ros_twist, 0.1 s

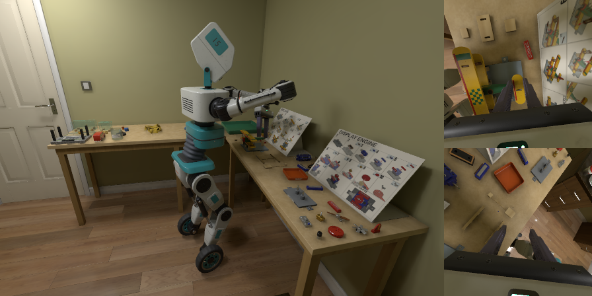R 318 -243 185, -24 -34 -91, -92 -22 33, 64. L 526 -9 108, 0 0 -100, 96 -29 0, 29. Base. Camera -490 -1144 563, 47 81 -36, 87 -50 2

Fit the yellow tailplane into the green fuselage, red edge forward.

right_twist: {linear: {x: 0.000, y: 0.000, z: 0.000}, angular: {x: 0.00, y: 0.00, z: 0.00}}
right_gripper: {position: 0.064}
left_twist: {linear: {x: -0.001, y: -0.002, z: -0.027}, angular: {x: 0.00, y: 0.00, z: 0.00}}
left_gripper: {position: 0.021}
cmd_vel: {linear: {x: 0.000, y: 0.000}, angular: {z: 0.00}}
